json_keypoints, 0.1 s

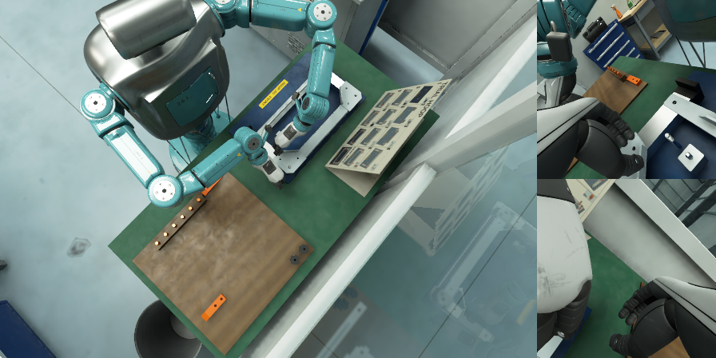R 523 8 105, 0 0 -100, 100 -8 0, 25, tips 15 27 124, 21 67 125, 4 67 125. L 465 119 105, 0 0 -100, 8 100 0, 24, tips 15 -27 125, 21 -67 126, 4 -66 125. Base. Camera 693 -195 1201, -16 16 -97, 71 70 0
{"right": {"points": [522.7, 7.3, 224.6, 500.2, 9.5, 104.6, 545.0, 6.1, 104.6], "thumb": [14.6, 27.0, 123.9], "index": [20.9, 66.9, 125.1], "middle": [4.4, 67.0, 125.3]}, "left": {"points": [464.9, 119.0, 224.5, 466.8, 140.8, 104.5, 463.4, 96.5, 104.6], "thumb": [14.9, -27.1, 124.6], "index": [20.9, -66.5, 125.6], "middle": [3.9, -66.5, 125.5]}, "base": [0.0, 0.0, 0.000]}

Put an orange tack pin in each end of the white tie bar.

{"right": {"points": [522.0, 6.3, 224.9, 499.5, 8.7, 104.9, 544.5, 5.2, 104.9], "thumb": [14.7, 27.2, 123.9], "index": [20.9, 66.4, 125.1], "middle": [4.4, 66.6, 125.2]}, "left": {"points": [464.1, 118.1, 225.1, 466.3, 140.3, 105.1, 462.9, 95.6, 105.2], "thumb": [15.0, -26.8, 124.6], "index": [20.6, -66.8, 125.6], "middle": [3.9, -67.1, 125.8]}, "base": [-20.6, -48.2, -0.113]}
